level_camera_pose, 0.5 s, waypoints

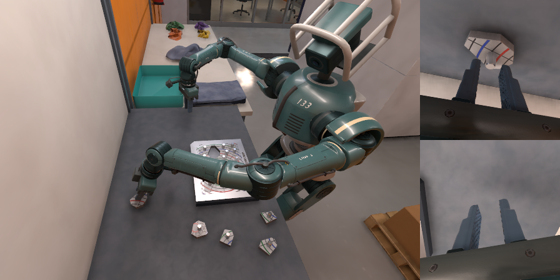R -69 569 840, -1 100 -1, -50 1 87, 26. L -209 643 413, -42 91 -6, 16 0 -99, 26. Base. Camera 693, 4 68 74, 100 -6 0
R483642460499600499450501587026 L448661353458591494516500401026 B500500500

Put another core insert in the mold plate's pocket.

R483642460499600498449501586026 L448665353458591494516500401026
